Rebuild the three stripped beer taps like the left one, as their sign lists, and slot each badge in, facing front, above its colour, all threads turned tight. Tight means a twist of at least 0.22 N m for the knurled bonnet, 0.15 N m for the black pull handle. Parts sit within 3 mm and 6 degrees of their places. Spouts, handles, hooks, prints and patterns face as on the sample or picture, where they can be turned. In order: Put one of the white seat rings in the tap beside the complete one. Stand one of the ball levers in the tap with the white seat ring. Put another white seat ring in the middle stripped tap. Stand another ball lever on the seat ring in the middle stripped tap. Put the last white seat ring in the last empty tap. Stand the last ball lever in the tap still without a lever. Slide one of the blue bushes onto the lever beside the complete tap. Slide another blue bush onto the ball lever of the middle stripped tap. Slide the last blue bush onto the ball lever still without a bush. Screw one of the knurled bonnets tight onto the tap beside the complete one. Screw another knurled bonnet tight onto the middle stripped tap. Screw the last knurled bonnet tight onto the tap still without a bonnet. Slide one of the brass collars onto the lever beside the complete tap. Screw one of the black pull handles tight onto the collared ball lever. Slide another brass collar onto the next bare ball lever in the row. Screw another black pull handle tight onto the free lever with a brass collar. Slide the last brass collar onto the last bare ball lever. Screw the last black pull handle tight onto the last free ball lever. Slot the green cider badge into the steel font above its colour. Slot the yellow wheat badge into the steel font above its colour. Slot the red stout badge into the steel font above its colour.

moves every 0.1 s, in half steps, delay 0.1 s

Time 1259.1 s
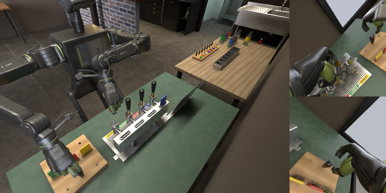C543 R430654308500600500571500430040t514519625i524575625m506574625r490540566l478539560e345588355 L466631362499600500451499587008t518470607i518438608m506455563r490457556l478459551e500582447

L501550504
L500538503498502501500
L500528503
L500516503
hold
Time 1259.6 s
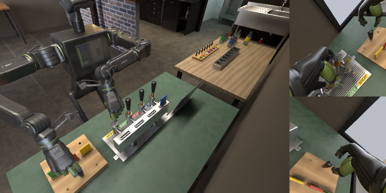C543 R430654308500600500571500430040t514519625i524575625m506574625r490540566l478539560e345588355 L466643362499600500453500589008t518470607i518438608m506455563r490457556l478459551e501590446

hold
hold
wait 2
R501496504 L502498506
R503496508 L503498508
hold
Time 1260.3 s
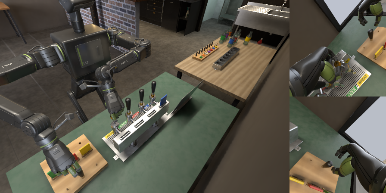C543 R431654308500600500571500430040t514519625i524575625m506574625r490540566l478539560e345588355 L467643362499600500453500589008t518470607i518438608m506455563r490457556l478459551e502590446

hold
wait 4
L501498502
L501504502502500499500
L500508503
L500510503502500499500
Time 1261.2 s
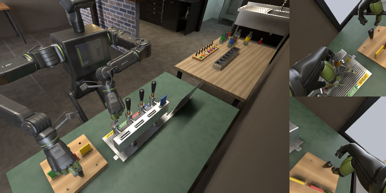C543 R431654308500600500571500430040t514519625i524575625m506574625r490540566l478539560e345588355 L467644362500600501453499588008t518470607i518438608m506455563r490457556l478459551e502591446

L501508504
L501508504e496514495
L500508503e496518495
L500510503e495518494
L500508503500500500500e496514495
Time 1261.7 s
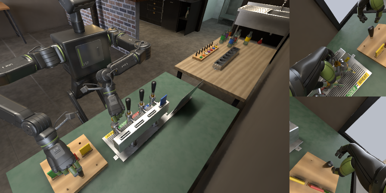C543 R431654308500600500571500430040t514519625i524575625m506574625r490540566l478539560e345589355 L467648362500600501453499588008t518470607i518438608m506455563r490457556l478459551e501593446

L501508504
L500508503
L500510503
L500508503
R500496503 L501508504
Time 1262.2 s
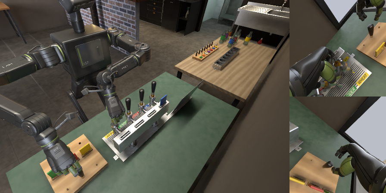C543 R431654308500600500571500430040t514519625i524575625m506574625r490540566l478539560e345588355 L467651362500600502453499588008t518470607i518438608m506455563r490457556l478459551e501596446

Re502500499 L501510504e498518497
L500510503e498520497
Re504498499 L501510502e494516499
L500508503e496520498
L500504503
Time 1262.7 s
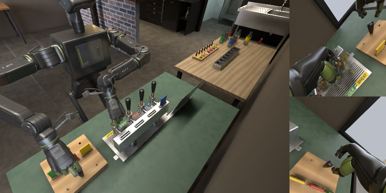C543 R431654308500600500571500430040t514519625i524575625m506574625r490540566l478539560e345589355 L467654362500600502454499589008t518469607i518438608m506455563r490457556l478459551e501600446

L501512504
hold
hold
R499512506 Lt501496498i501506497
R499530508 Lt500498499i500503499
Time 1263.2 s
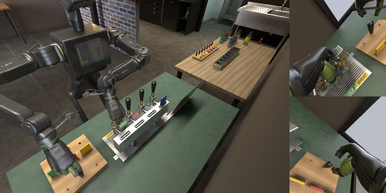C543 R431654308500600500571500430040t514519625i524575625m506574625r490540566l478539560e345587355 L467655362500600502454499589008t518469607i518438608m506455563r490457556l478459551e501602446

R497538510 Lt500501500i500499500
R498538507 L500494503t500503501i500497500
R499536506 L500474503t499505500i499496499
R499530506t501506500i500495500m500495500 L500454503t499507499i499492499m500501504r500502504l500500502
R500520503 L501444504t499504499i499495499m500502507r500501503l500501503
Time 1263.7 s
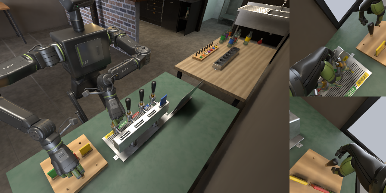C543 R431665309500600500571500430040t514519625i524575625m506574625r490540566l478539560e347590354 L467652362500600501453499589014t517474607i517434608m506455563r490457556l478459551e501601446

R500514503t500506500i500495500m500495500 L499444506t500501500i500497500m500502507r500502507l501502506
Rt500505500i500495500m500495500 L498456504t500499500m500500506r500500504l500501504
Rt500505500i500495500m500495500 L500472503m500500505r500500504l500500503
Rt500505500i500495500m501495500 L500484503r500500502l500500502
Rt500501500i500499500m500499500 Lm500500502r500500502
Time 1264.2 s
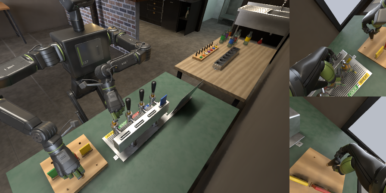C543 R430668309500600500571500430024t515527625i524567626m506566626r490540566l478539560e347591353 L467641362500600501453499588018t517476606i517430608m506457573r490459563l478460557e501595446

Rt500508498i499497499m500497499r500501499l501500499 Ll500500502
Rt501515495i499494498m500494497r500500497l501500497 Lr500501501
Rt502519494i499492497m500492496 Lr500501501l501500501
Rt502517495r500500497l501500497
Ri499491498m500491497r500500497l501501497
